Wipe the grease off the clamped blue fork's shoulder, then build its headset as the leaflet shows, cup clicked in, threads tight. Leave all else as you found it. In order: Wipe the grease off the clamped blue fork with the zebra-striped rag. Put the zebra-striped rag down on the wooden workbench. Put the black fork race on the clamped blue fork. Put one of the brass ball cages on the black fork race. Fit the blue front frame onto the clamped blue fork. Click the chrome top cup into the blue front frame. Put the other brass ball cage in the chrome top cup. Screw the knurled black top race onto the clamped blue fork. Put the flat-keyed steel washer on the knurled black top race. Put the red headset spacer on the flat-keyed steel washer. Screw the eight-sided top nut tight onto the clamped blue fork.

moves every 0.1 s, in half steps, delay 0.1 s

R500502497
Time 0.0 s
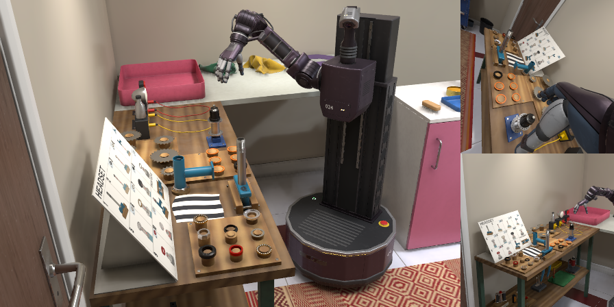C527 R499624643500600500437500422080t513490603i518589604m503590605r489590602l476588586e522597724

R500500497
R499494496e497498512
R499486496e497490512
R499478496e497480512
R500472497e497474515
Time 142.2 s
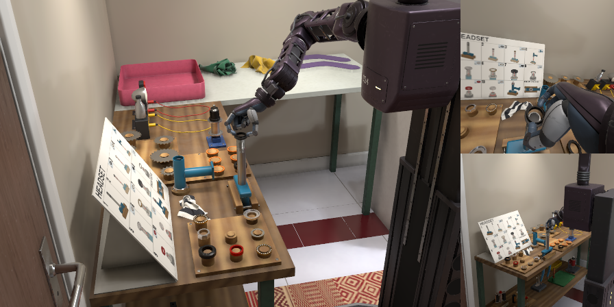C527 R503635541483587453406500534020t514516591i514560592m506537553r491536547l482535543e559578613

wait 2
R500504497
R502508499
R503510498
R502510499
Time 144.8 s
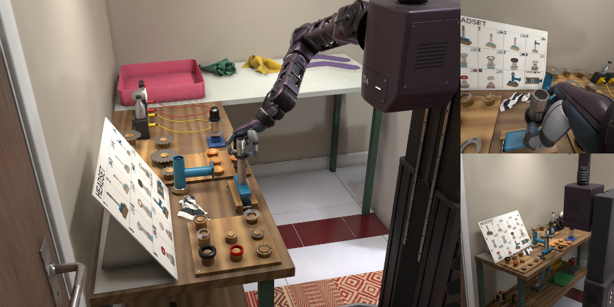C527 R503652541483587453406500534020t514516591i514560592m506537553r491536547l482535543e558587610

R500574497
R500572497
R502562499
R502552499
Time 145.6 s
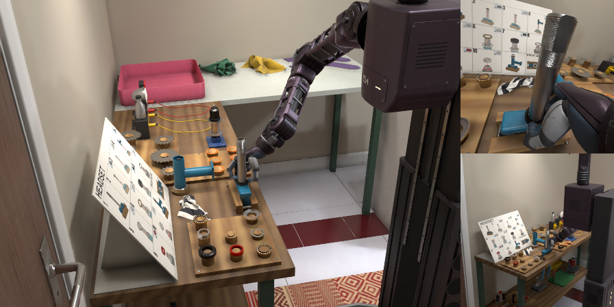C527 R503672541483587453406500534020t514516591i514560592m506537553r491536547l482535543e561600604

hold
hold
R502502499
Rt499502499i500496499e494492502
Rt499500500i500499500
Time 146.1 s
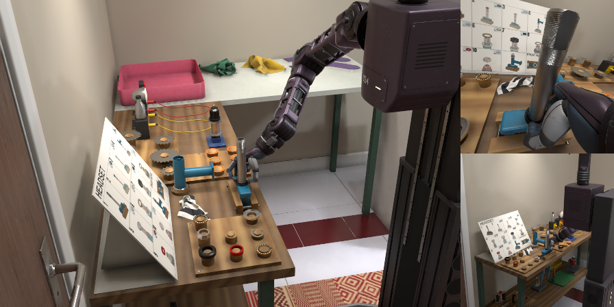C527 R503672541483587453406500534020t514516591i514560592m506537553r491536547l482535543e561601604

Rt500498500i500502500
Rt499495500i500505500
Rt500492500i499510499m500499502r500500501l500500501
Rt499494500m500500505r500498505l500498504
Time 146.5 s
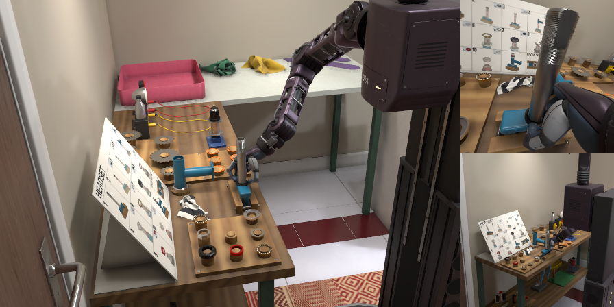C527 R503673541483587453406500534023t513514591i514562593m506537553r491536547l482535543e560600604

Rt499497500m500499506r500499504l500499503
Rm500500505r500498504l501498503
R502492506t501497503i500503503m500500504r500500504l501499504
R507476522t501497503r500500504
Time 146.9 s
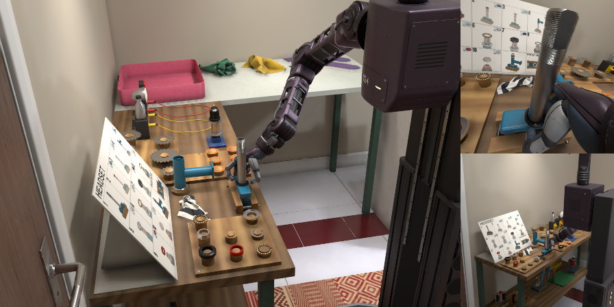C527 R503672541483587453406500534032t512508591i513570592m506536558r491534551l481533546e560600604

R513464533t500498502m500500502
R516460536
R513470526
R506484513l500500501
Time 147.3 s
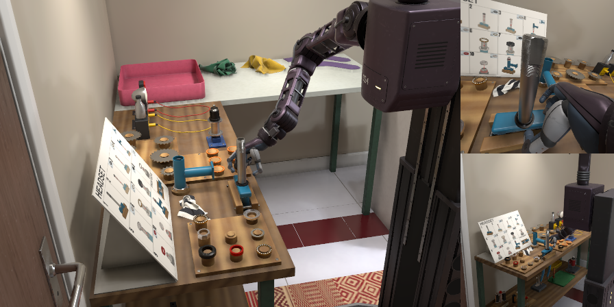C527 R505667546483587453406500534036t513506594i513573595m506537562r491534555l482532549e561593608

hold
hold
hold
hold
hold
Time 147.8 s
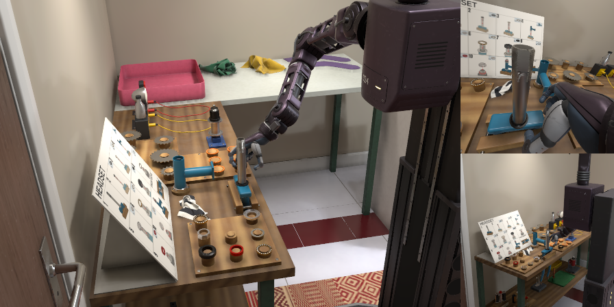C527 R506664548483587453406500534036t512506594i513573595m506537562r491534555l482532550e562590610

Rt500499502i499502503
Rt501494507i499507508
Rt502489509i500512509
Rt501486507i501512506
Ri501508502
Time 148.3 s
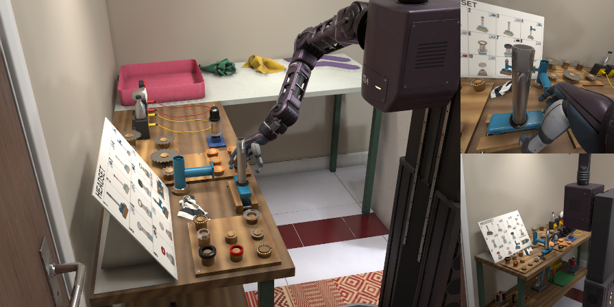C527 R506664548483587453406500534046t513500601i512581602m506537562r491534555l482532550e562590610

Rt499495500
hold
Rt499499500
hold
hold
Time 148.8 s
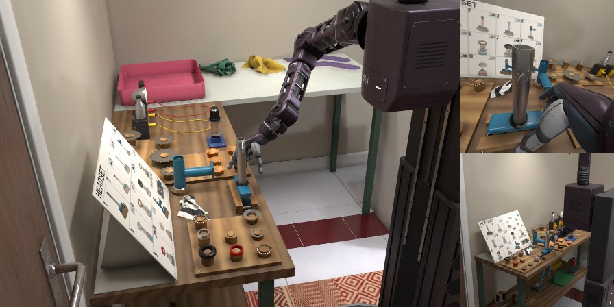C527 R506664548483587453406500534060t513490603i513588604m506537562r491534555l482532550e562590610

R499476496t500505501i500495501
R498448494t500514501i500488501
R495416491498500501500t500513501i500488500
R494396489i500492499
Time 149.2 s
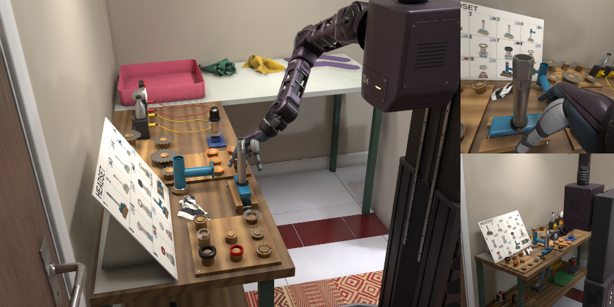C527 R505660548483587453406500534053t512494604i513581606m506537562r491534555l482532550e562587611

R492384486498502501500t501504499i500499499
R489382483498502501500t500503498i499497500
R482386471496504501500t500498500i500494500
R471400457494504502500t500504501i500489500m500500498r500500498l501501498
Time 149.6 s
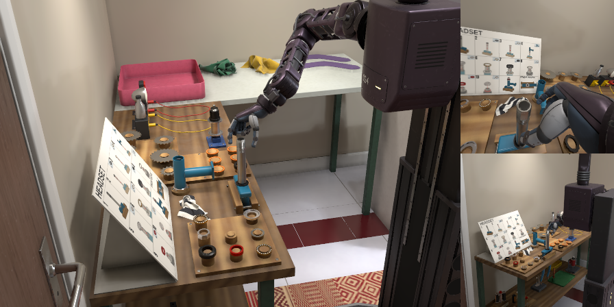C527 R504638546482586452406500535038t513504605i513574605m506537562r491534555l482532550e561576614

R455428434491508505500t500502500i500499500m499500500r500499500l500501500
R440458415487510506500t500508500i500497500m500500499r500500499l500500499e434580453
R431484401485512507500t500501499i500505500m500500501r500500501l500500501e420600428
R429502398485512507500m500500501e421596417
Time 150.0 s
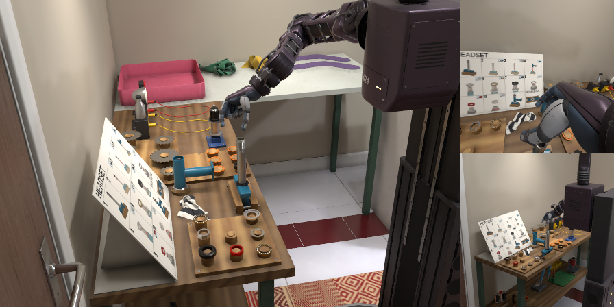C527 R496623535478583448408500539031t513508605i513567605m505537561r491534554l482533549e554582610

R434530404488512507500t500499500
R444556417489512506500i500501500
R463588440491508505500
R479610463495506504500
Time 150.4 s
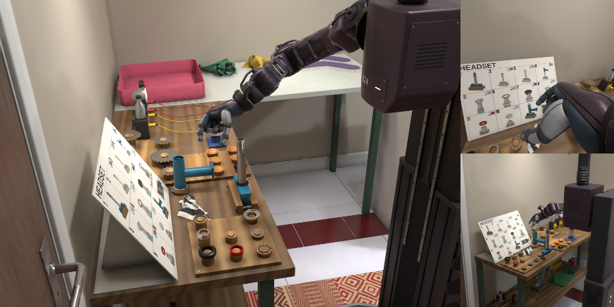C527 R483627516471577444411500546033t513508605i513571605m505536562r491534555l482533550e541600593

R488622482e521550468
R494626489498502501500e523544471
R495624491e523542471
R498616491498502501500e523542468
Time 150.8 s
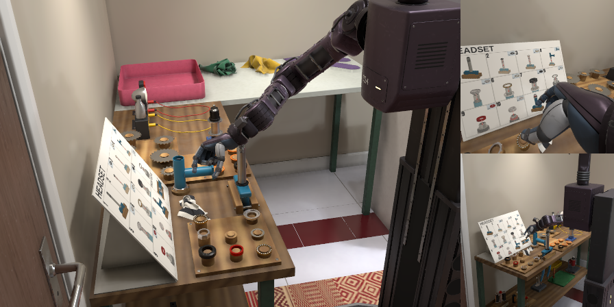C527 R479648511468575442413500549032t513508605i513570605m505536562r491534555l482533550e544611585

R499594493
R501570494
R500538497
hold
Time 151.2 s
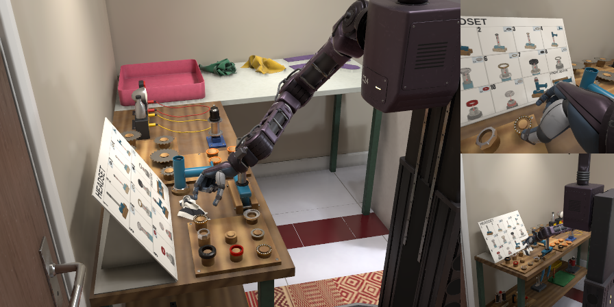C527 R479665509467574442413500549032t513508605i513570605m505536562r491534555l482533550e548618579

R500504500
hold
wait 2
R494516487
R487530474
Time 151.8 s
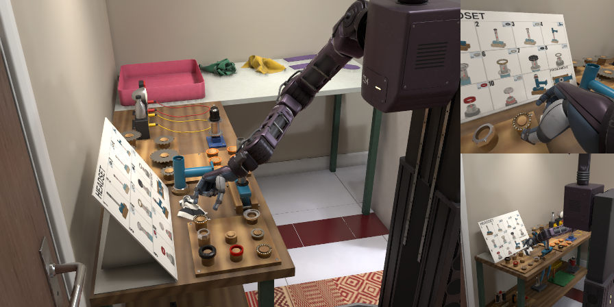C527 R478668509467575442413500549032t513508605i513570605m505536562r491534555l482533550e548619578

R484538467
R485536471
R492524481
R497512492
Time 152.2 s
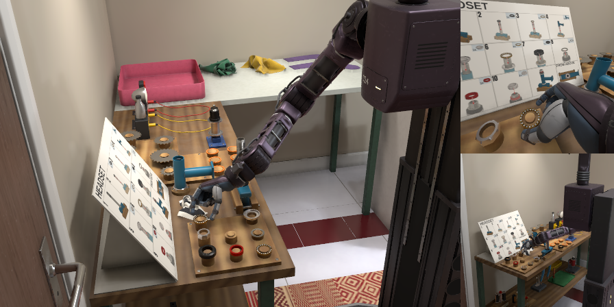C527 R476674504467574442413500549032t513508605i513570605m505536562r491534555l482533550e547622571

hold
hold
hold
Rt500504500i500495500
hold
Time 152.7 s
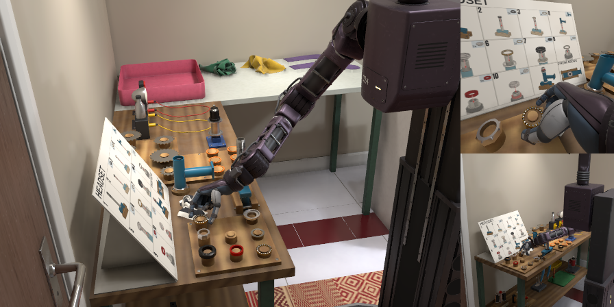C527 R475676504467575442413500549032t513508605i513570605m505536562r491534555l482533550e547623570

Rt500504500i500495500
Rt500504500i500495500
Rt500504500i500495500
Rt500504500
Rt500502500
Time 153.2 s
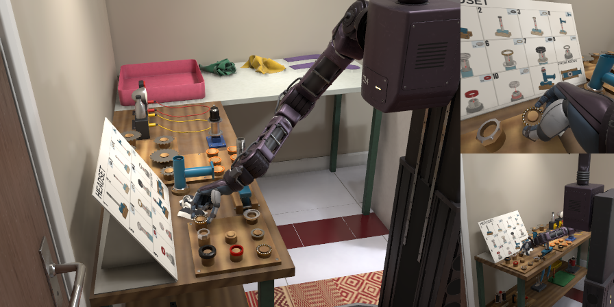C527 R475676504467575442413500549023t513514605i513563605m505536562r491534555l482533550e547623570

Rt500504499i500496499m500500498r500500498l500500498
Rt500505499i501494499m500500497
Rr500500498
Rt500505499m500500498r500500498l501500498
Rm500500498
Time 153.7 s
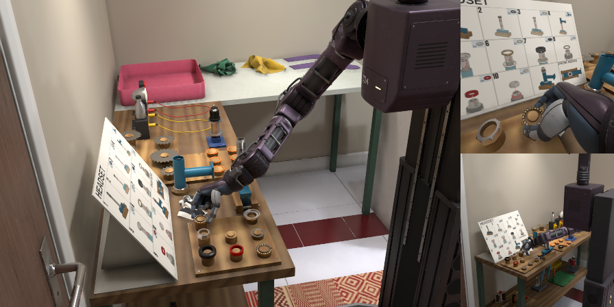C527 R475676504467575442413500549022t513515605i513562605m505537560r491534553l482533548e547623570

Rr500501498
hold
hold
R502480499e492488512
R503458500e489482524
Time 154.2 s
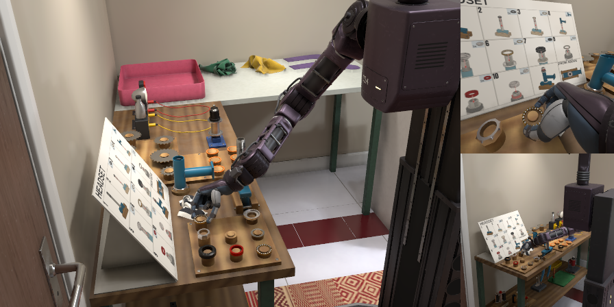C527 R475676504467575442413500549022t513515604i513562605m505537558r492535551l482533547e547623570

R509434511500498500500e491472543
R517424522500496500500e496466557
R529408536500494500500e502452573
R536404545500494500500e505444580
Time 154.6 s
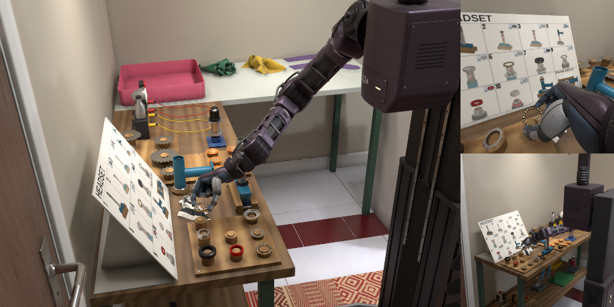C527 R477664506468574442413500549022t513515604i513562605m505537558r492535551l482533547e545618576

R540400550500494500500e509436582
R540400550500492500500e511430581
R542402553500492500500e515422580
R545410559500492500500t502505500l500501499e525412582
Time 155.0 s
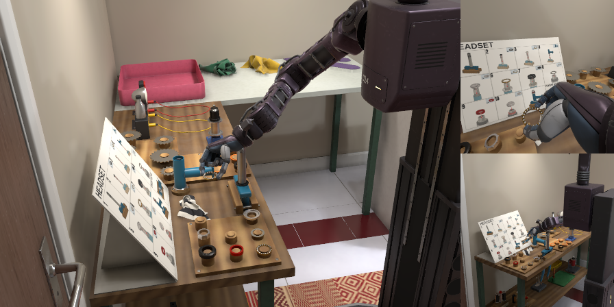C527 R484646515470574440411500545022t513515604i513562605m505537558r492535551l482533547e547607591

R555430572500490500500
R563452583500488500500
R567478587500488500500
R562494581498488501500
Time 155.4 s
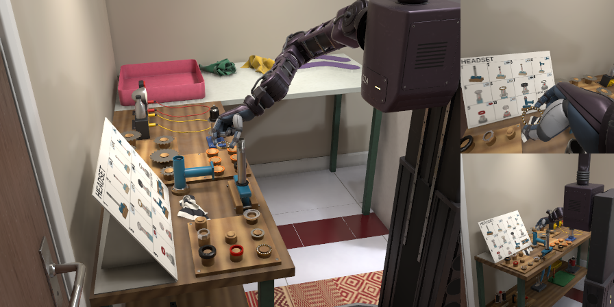C527 R494631529474575439408500539022t514515605i513562605m505537558r492535551l482534546e554589607

R547512559500492500500
R529522533500494500500
R511520514
R504512505t499505499i500495499
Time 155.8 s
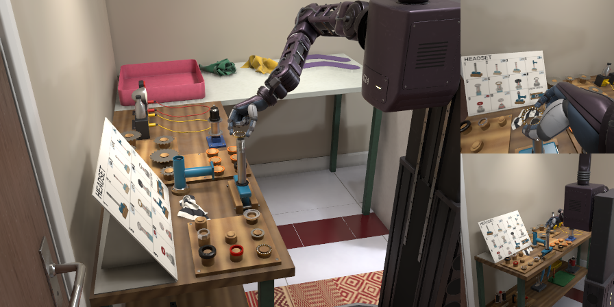C527 R503631541477574437406500534022t514515605i513562605m505537558r492535551l482534546e563573615

hold
hold
hold
R500504497
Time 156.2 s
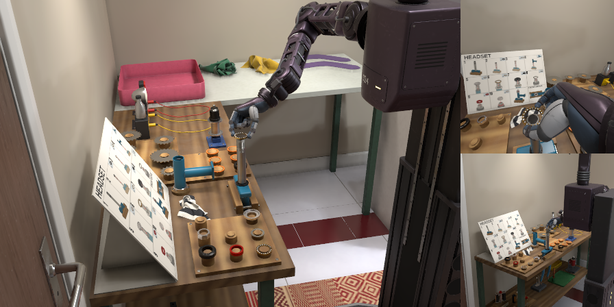C527 R504633542477574437406499533022t513515604i513562605m505537558r492535551l482534546e563572615

R502506499
R502510499
R502510499
R500512497
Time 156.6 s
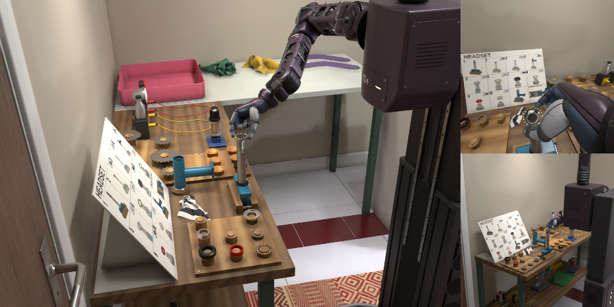C527 R504634542477574437406500534022t513515604i513562605m505537558r492535551l482534546e563573615

R500512497
R500514497
R502512499
R499510498
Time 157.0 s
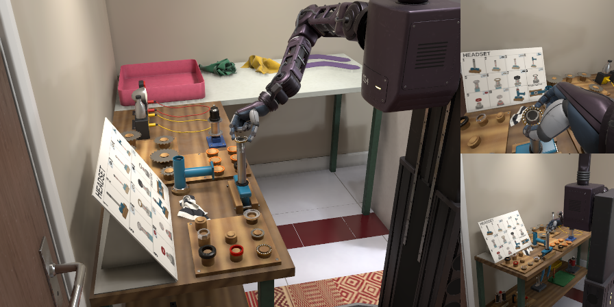C527 R504636542477574437406500534022t513515604i513562605m505537558r492535551l482534546e563574615

R499506498
hold
hold
R500522497
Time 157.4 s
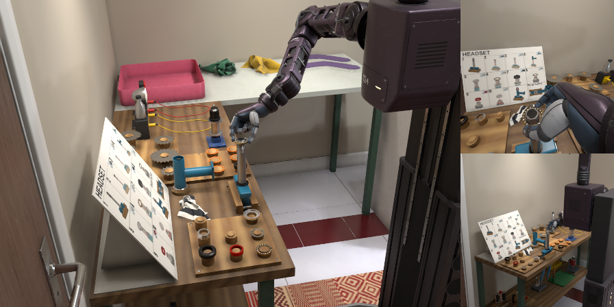C527 R504637542477574437406500533022t513515604i513562605m505537558r492535551l482534546e563575615

R500546497
R500566497
R502574499
R502576499
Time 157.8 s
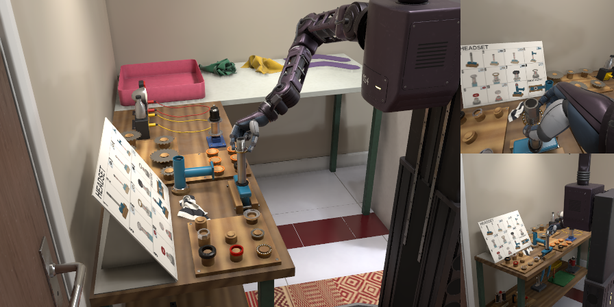C527 R504646542477574437406500533022t513515604i513562605m505537558r492535551l482534546e563580613

R502578499
R500578497e501548482
R500574497
R499564498
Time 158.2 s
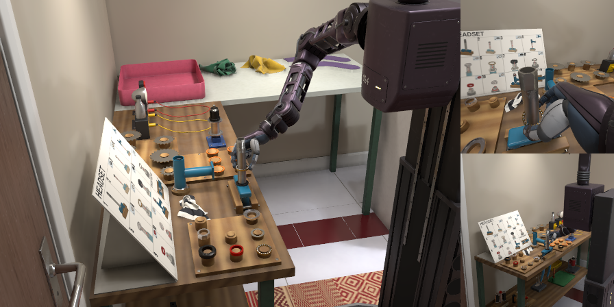C527 R504660542477574437406500533022t513515604i513562605m505537558r492535551l482534546e564591610

R502554499
R502538499
R502526499
R500514500
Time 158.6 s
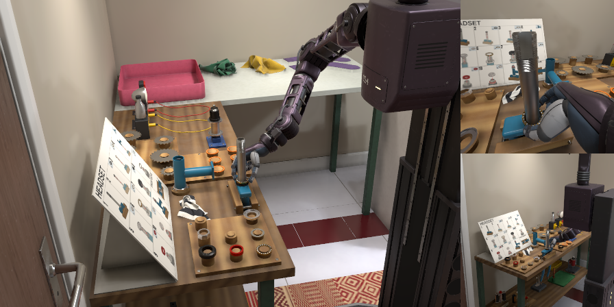C527 R504669542477574437406499533022t513515604i513562605m505537558r492535551l482534546e565598607

hold
hold
hold
Rt500503500i500498500
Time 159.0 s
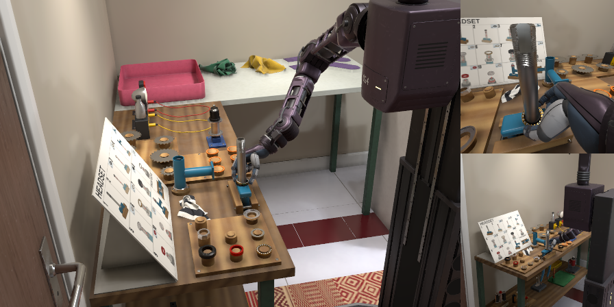C527 R504670542477574437406500533022t513514604i513562605m505537558r492535551l482534546e565599606

Rt501500500i500500501
Rt500498500i500502500
Rt500496500i500504500
Rt499493500i500507500m500500501r500500501l500500501
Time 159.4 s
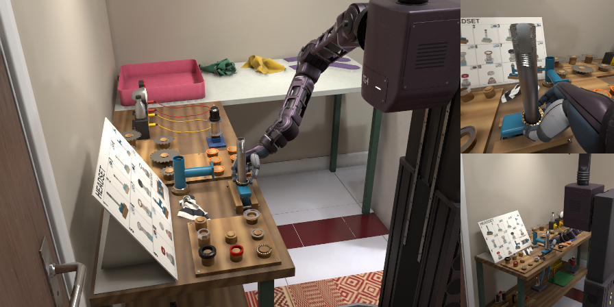C527 R504670542477574437406500534024t513514604i513563606m505537558r492535551l482534546e565599606

Rt500495500i500506500m500500503r500499502
Rt500497500m500500504r500499503l500500501
Rl500500501
R503494508t500497500i500504500r500500502l500500501
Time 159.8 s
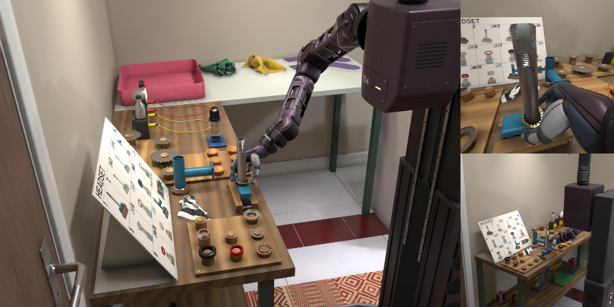C527 R504670542477574437406500534032t513508604i513570605m505536560r492534553l482534547e565599606

R510482525m500500501r500500502l500500501
R516472539l500500501
R516470543l500500501
R513478533e515460522
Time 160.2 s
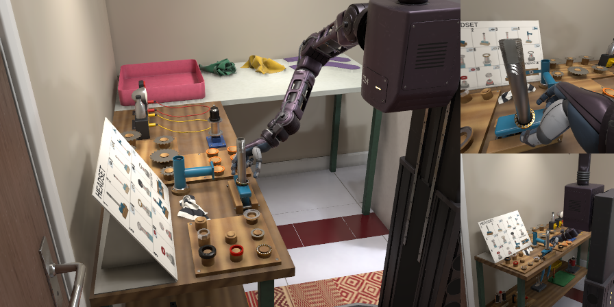C527 R506666547477574437406500534037t513505605i513573605m505536562r492534555l482534548e567594609

R507488515e510478513
R502498503l501499501e507492505
hold
hold
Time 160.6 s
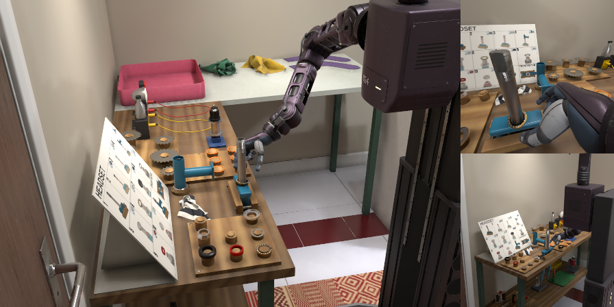C527 R507664551477574437406499534037t513505604i513574605m505536562r492534555l482534549e568590612

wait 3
Ri500501500m500500501
Rt500496501i501505501m500501510r500499504l500499501
Rt500491500i503510500m499511528r500500519l501498512
Rt500487499i504513499m498537539r498520541l499508532
Rt500489498i504510498m499549531r497547542l494535539
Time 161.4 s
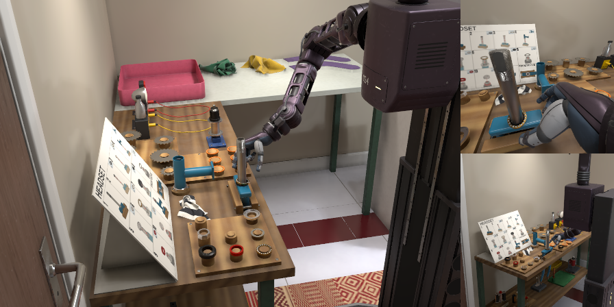C527 R507664551477574437406500533045t513501605i514579606m505537575r492532562l483531553e568590612

Rm500537514r497551526l493552525
Rt500497499m500520501r500538506l495543506
Rm500509500r501517498l499523495
Rr501508499l500510495
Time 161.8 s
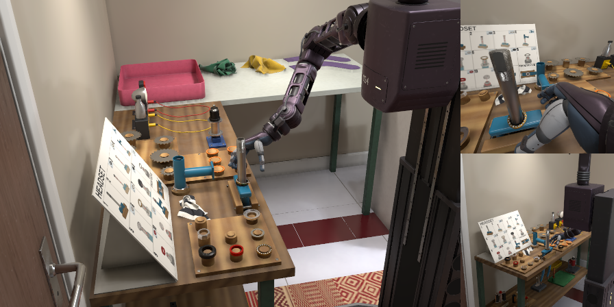C527 R507664551477574437406500533080t513490603i518589604m504584605r489582604l476578591e568590612

Rm500503500
hold
hold
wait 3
R491502507498506491500t500505501i500496501m500496500r500496500l500496502
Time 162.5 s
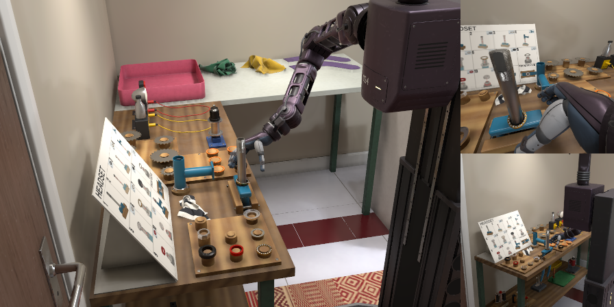C527 R507664551477574437406500533080t513490603i518589604m504590605r490590603l476586587e568590612

R481502521496510485500t500517501i500484501m500488500r500488500l500490505
R468502533494516477500t500516501m500487500l500489504
R461502541495520471500t500513500i500488500m500488500r500490499l500492502
R455500546492524468500r500490499l500495501
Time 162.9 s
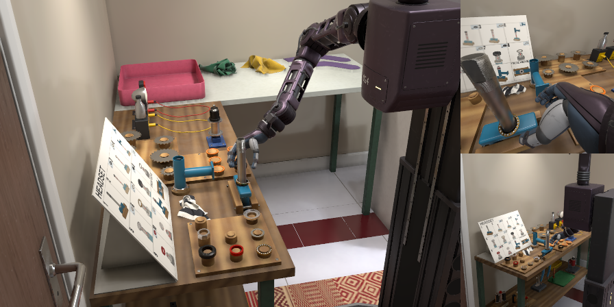C527 R504664554480575436408508539062t513503605i518576605m504579605r490580603l477577591e566587612

R456500548492526468500i500496500m500495500r500496500
R457502545491526466500t500503500i500499500m499500500r500495500
R456502541493526465500t500506500i500498500m499500500
R451502531491526466500t499500500i500499500m500497500
